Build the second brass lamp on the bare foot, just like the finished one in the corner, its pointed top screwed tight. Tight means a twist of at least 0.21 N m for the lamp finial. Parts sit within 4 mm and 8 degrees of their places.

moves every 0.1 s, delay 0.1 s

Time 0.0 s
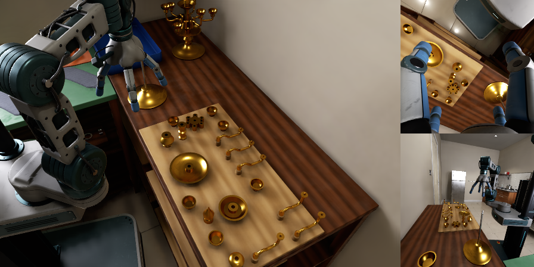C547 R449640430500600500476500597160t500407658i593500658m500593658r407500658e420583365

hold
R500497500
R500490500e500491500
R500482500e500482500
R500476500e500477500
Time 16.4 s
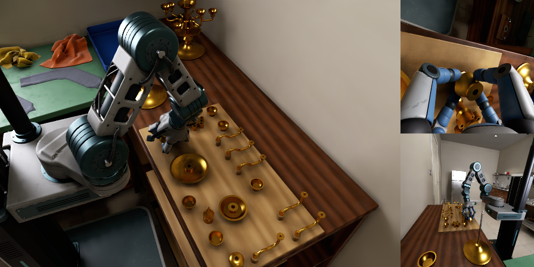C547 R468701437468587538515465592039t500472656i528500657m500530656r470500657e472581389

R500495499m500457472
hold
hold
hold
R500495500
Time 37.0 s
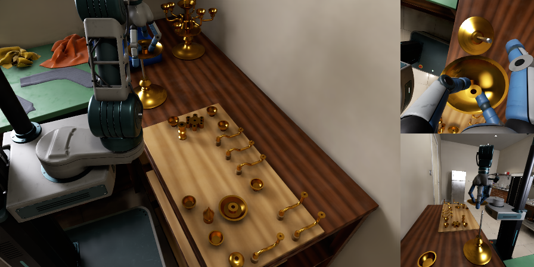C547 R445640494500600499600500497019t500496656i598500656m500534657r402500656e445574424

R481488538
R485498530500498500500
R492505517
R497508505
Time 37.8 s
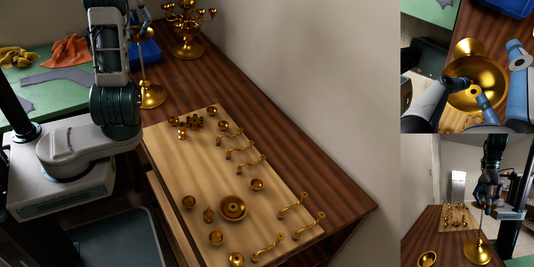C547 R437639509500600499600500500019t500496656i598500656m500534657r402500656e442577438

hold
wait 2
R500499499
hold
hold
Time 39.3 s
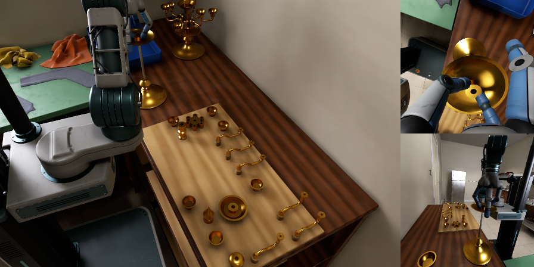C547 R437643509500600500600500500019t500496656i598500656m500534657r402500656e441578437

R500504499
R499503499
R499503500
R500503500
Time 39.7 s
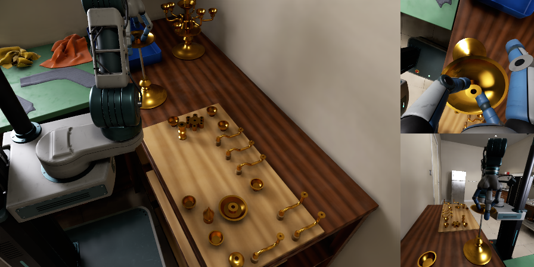C547 R437645509500600500600500500019t500496656i598500656m500534657r402500656e441578437

R501504500
R500504499
R500504499
R500503500
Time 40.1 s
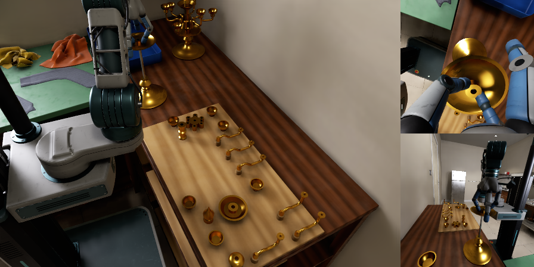C547 R437647509500600500600500500019t500496656i598500656m500534657r402500656e441578437

R500502500
hold
hold
hold
R500503499
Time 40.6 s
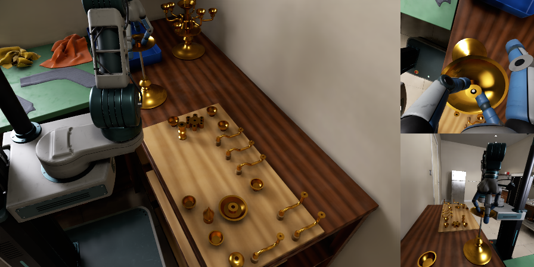C547 R437648509500600500600500500019t500496656i598500656m500534657r402500656e441578437

R500509499
R500513500
R500515500502500500500
R499515499508500499500
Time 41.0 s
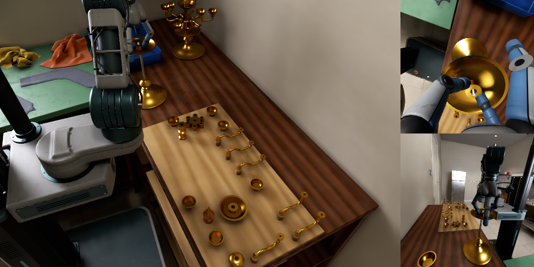C547 R437653509500600500600500500019t500496656i598500656m500534657r402500656e442579437

R500513497514500498500
R500512497517500498500
R500513497518500499500
R500514498518500499500
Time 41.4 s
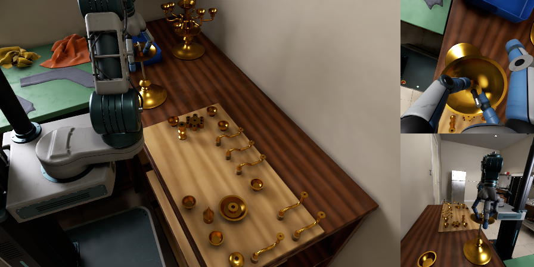C547 R437661509503597523600497500019t500496656i598500656m500534657r402500656e442576425

R500513497519500499500
R499514498518501499500t500512493m500476489
R499514498517501499500
R500517499511500499500
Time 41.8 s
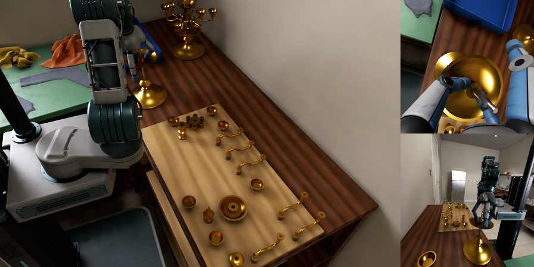C547 R437666509504589545600496498018t500496657i598500656m500534657r402500656e441574415

R500520499
R500526500e497510510
R499529500
R500525499
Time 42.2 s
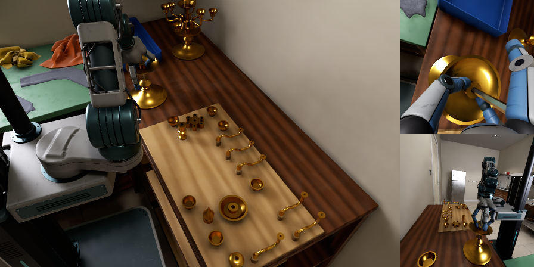C547 R437677509505586551600495498018t500496657i598500656m500533656r402500656e440578418

R500520499
R500513499
R499507499
hold
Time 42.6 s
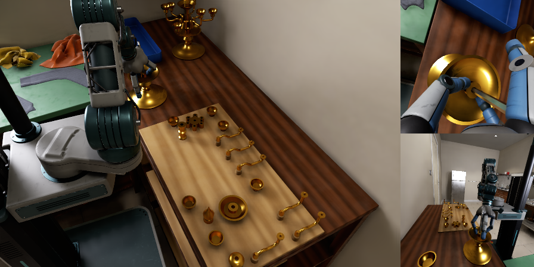C547 R437684509505586551600496498018t500496657i598500656m500533656r402500656e440580422

hold
hold
Rt500494500m500505500
Rm500504499
hold
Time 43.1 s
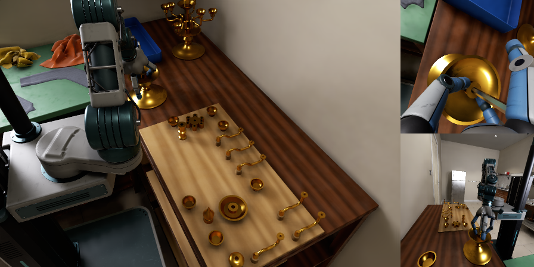C547 R437684509505586551600496498025t500493656i598500656m500537656r402500656e440580422

R500500500t500493501m500504499
Rt500498501m500505499
Rt500500502m500506500
Rt500506500m500507501
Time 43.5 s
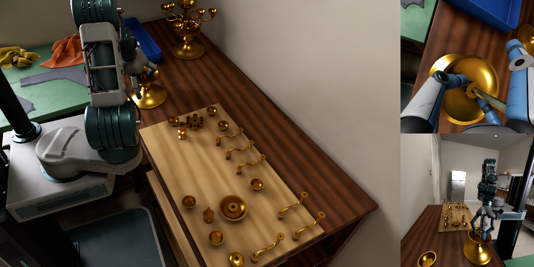C547 R437684509505586551600496498033t500489657i598500656m500542655r402500656e440580422

Rt500506500m500504501
Rt500506500
R501501500t500502500
Rt500499500
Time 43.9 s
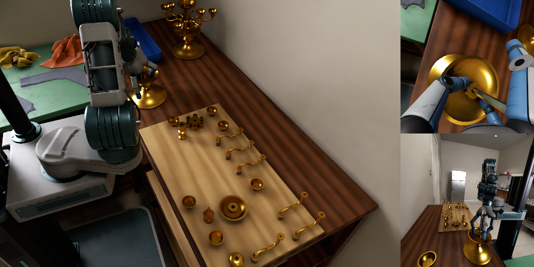C547 R437684509505586551600496498031t500495658i598500656m500546656r402500656e440580422

Rt500494500
hold
R501499498t500489499
R499494496t500489500
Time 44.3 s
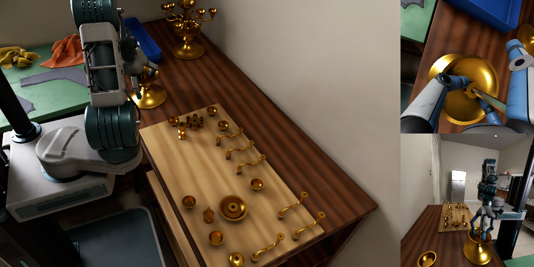C547 R437684508505586551600496498039t500487657i598500656m500546656r402500656e440580422

R499486492t500494500
R499478488t500501501m500501501
R499467486499502501500
R499457486498504503500m500501501
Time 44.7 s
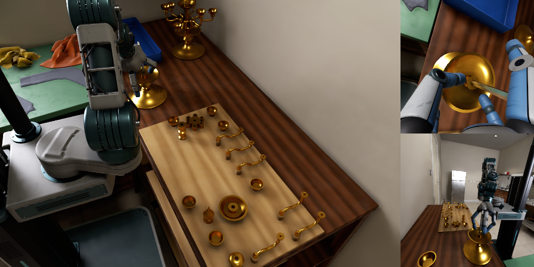C547 R437675504505586550600496497042t500485657i598500656m500546657r402500656e440576413

R501450486498508505500
R505449486497512506500
R511459477496513507500
R519477464496514508500
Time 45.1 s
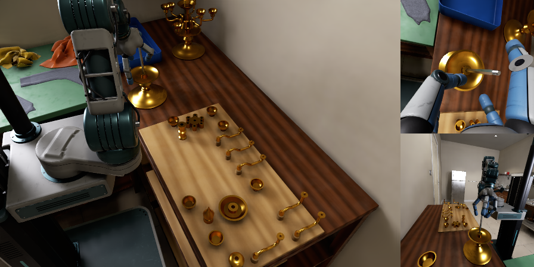C547 R439655496505588547598504483042t500486657i598500656m500547657r402500656e442570400

R525493453496515508500
R526503449496514508500
R526509450496514507500
R526512450495515507500
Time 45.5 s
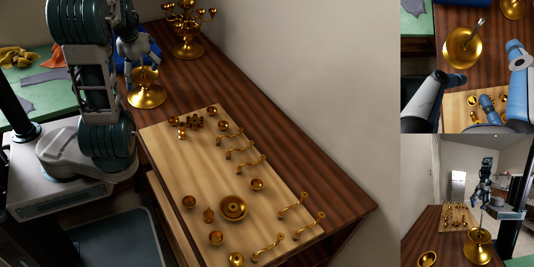C547 R449655476504591542592513462042t500486657i598500656m500547657r402500656e443568382

R526512450495515507500
R526512451496514507500
R525513451496514506500
R525513450496515506500
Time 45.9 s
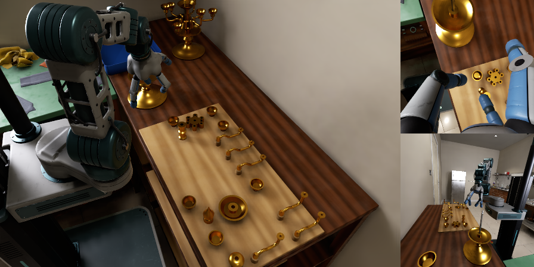C547 R460660454503593536580519443042t500486657i598500656m500547657r402500656e440567369

R525512451495515506500
R526512451495515505500
R526512451496515505500
R525512451496515505500
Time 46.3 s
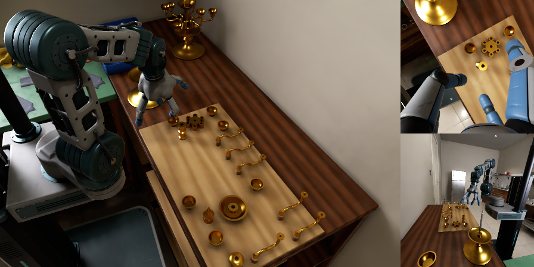C547 R471666433503595530563521426042t500486657i598500656m500547657r402500656e435567361

R525513450496515505500
R526513451495515504500
R526512451495515504500
R525512451496515504500
